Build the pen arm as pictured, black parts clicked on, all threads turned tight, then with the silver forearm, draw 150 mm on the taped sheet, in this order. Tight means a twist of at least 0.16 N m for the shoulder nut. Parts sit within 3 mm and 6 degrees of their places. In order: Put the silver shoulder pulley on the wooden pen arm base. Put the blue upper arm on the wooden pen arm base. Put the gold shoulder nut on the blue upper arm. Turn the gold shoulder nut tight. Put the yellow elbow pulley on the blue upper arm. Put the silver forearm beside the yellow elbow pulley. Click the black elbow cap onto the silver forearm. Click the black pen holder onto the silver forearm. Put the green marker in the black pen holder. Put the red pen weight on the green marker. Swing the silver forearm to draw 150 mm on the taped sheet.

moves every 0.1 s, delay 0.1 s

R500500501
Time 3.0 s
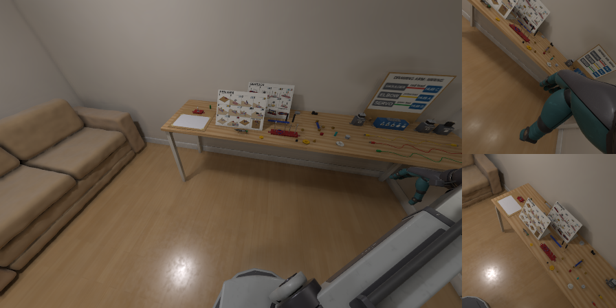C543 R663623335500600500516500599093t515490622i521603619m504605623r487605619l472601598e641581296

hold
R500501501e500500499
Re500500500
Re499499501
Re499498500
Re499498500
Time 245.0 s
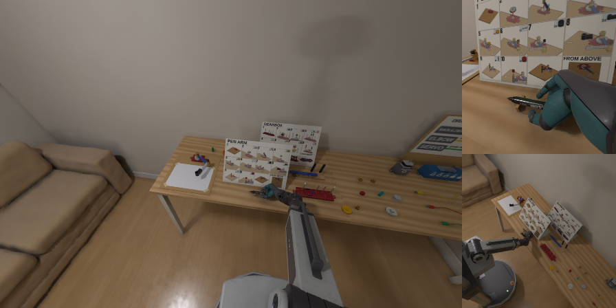C543 R551707385430571512517500599014t515525622i515570623m506536587r491531578l482532570e578662330

R501501500
hold
hold
Rm500501500
Rt500503500
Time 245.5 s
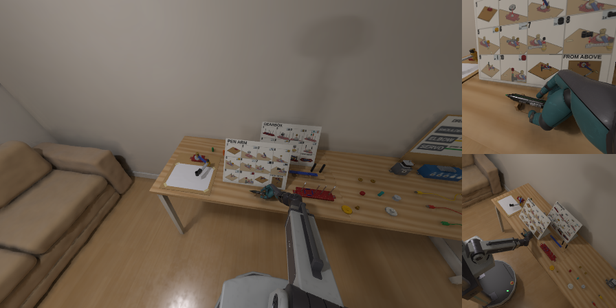C543 R551707385430571512517500599014t515525622i515570623m506536587r491531578l482532570e578662330

Rt500505500i500498500
hold
Rt500504500
Rt500504500i500498500
Rt500504500
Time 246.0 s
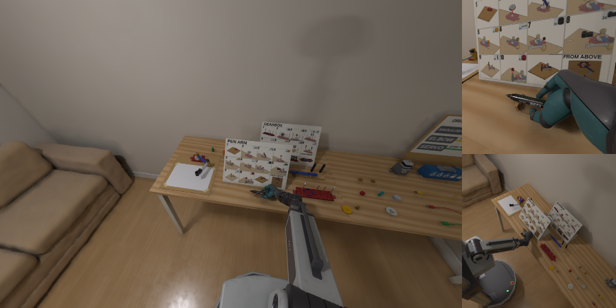C543 R551707385430571512517500599007t515530622i515568623m506537586r491531578l482532570e578662330

Rt500504500i500498500
Rt500504500i500498500
Rt500504500i500498500
Ri500497500
Rt499498500i500496500
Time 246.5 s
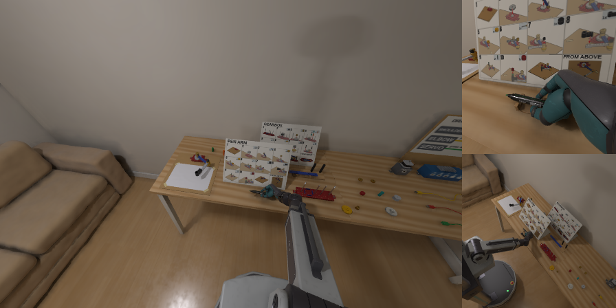C543 R551707384430571512517500599001t515535622i515565623m506537587r491531578l482532570e578662330

Rt500498500i501495499
Rt500502499i500499500m500499500
Rt501508498i501495499m500499499r500499498l501500499
Rt501511497i501493499m500498496r500499496l502499496
Rt501509497m500498496
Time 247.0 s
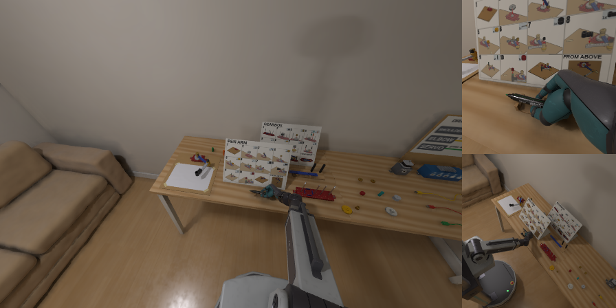C543 R551707385430571512517500599000t515536622i516563622m506536585r491531577l482532569e578662330

Ri501491498m500498496r500499496l502499496
Rm500498496r500499496l501499496
Rt500509497i501491498m500498496r500499496l501499496
Rm500499496r500499496l501499496
Rt501510497m500499496r500499496l501500497
R500497501m500499496r500499496l501500497
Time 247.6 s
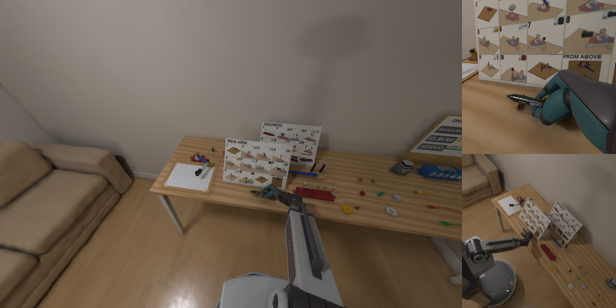C543 R551707385430571512517500599000t514536622i516562622m506533578r492529571l484530562e578662330

R500490501t501509497m500499496r500499496
R500482501499499499500m500499496r500499496l500501498
R497477502498496496500
R490471505496492492500t502509497m500500497r500500496l500501499
R478465509494488487500
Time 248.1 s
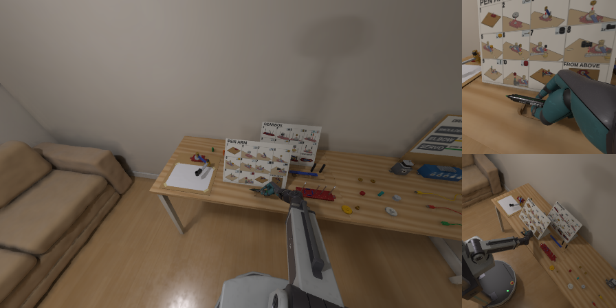C543 R550699385433574508513501599000t515536622i516563622m507532573r492528567l483531558e576652333

R466461513494484483500
R455462517495482480500i501490498m500501498r500501498
R449464519496481479500
R445467519497482479500
R444469519499482480500
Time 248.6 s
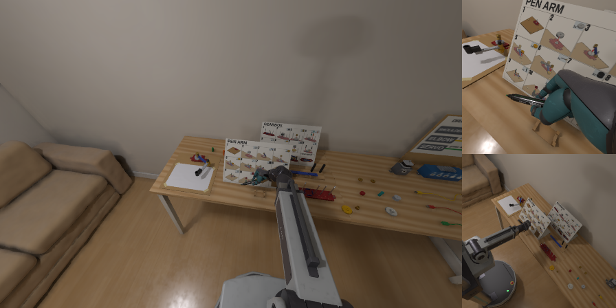C543 R531681391463591485486511598000t515535622i516562622m507533570r492529565l483531557e552627350

R445468518501483480500
R446469518503484481500
R444472519504485482500
R442478520505486483500
R441485520506487483500
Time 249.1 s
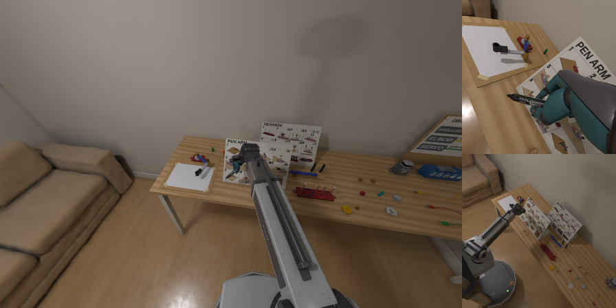C543 R503666401502598483463517591000t515535622i516561622m507533570r492529565l483531557e518611363

R440492520507489484500
R439496520508490485500
R439498520509490486500
R440500520510491487500
R442502519510493488500
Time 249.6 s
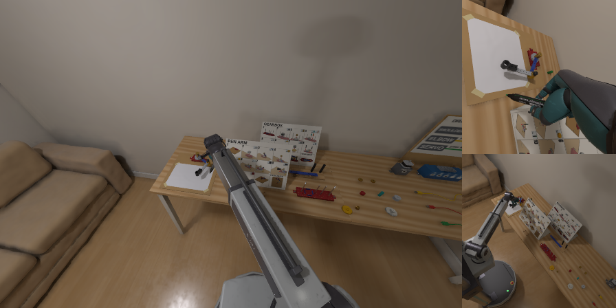C543 R472662412533595499451518585000t515535622i516561622m507533570r492529565l483531557e481609369

R448506517509495489500
R458510513508496492500
R474513508506498495500
R489513504503499498500
R498508502
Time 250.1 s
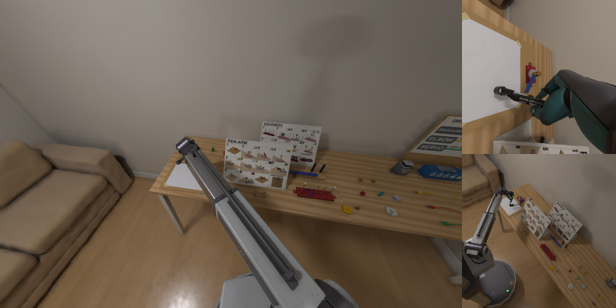C544 R447674418547587514447515584000t515535622i516561622m507533570r492529565l483531557e457624370

hold
hold
hold
R501500501500500500500
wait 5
R502499500
hold
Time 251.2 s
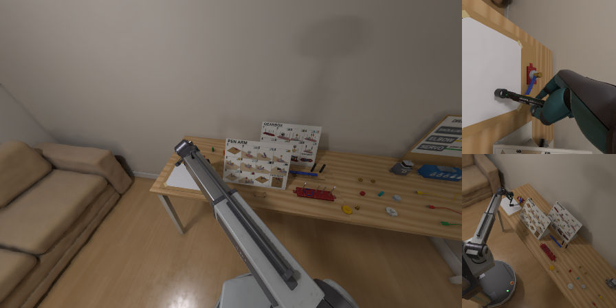C543 R450668419547587514447515584000t515535622i516561622m507533570r492529565l483531557e460617371

hold
hold
R499502500502500498500
R496505499504499495500
R495507498504499495500
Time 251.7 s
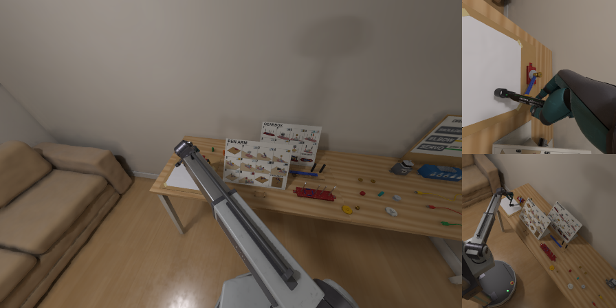C543 R450668419549585517447514584000t515535622i516561622m507533570r492529565l483531557e458618369

R496508498503500497500
R499509498t500510496i501492498r500500498
R499509497500500499500
R500506498
hold
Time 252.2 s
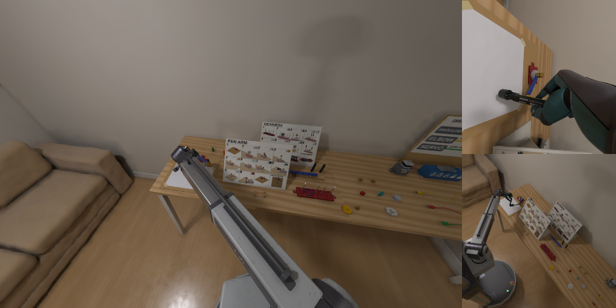C543 R448673417552583519447514584000t515536622i516562622m507533570r492529565l483531557e455623367

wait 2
R500500500
R500502499
R499504498
R500505499
R500505500501500500500
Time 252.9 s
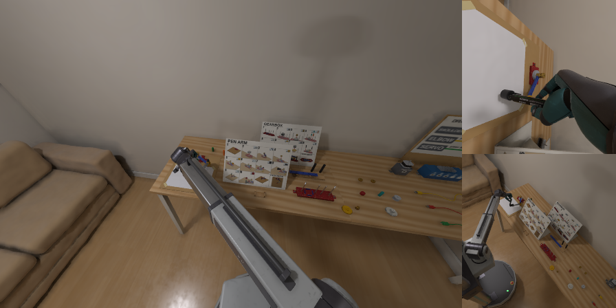C543 R448674417552583519447514584000t515536622i516562622m507533570r492529564l483531557e455624367

R501503500502500499500
R500502499505500498500
R500501498508500496500
R499501496510500494500
R498500495510500494500
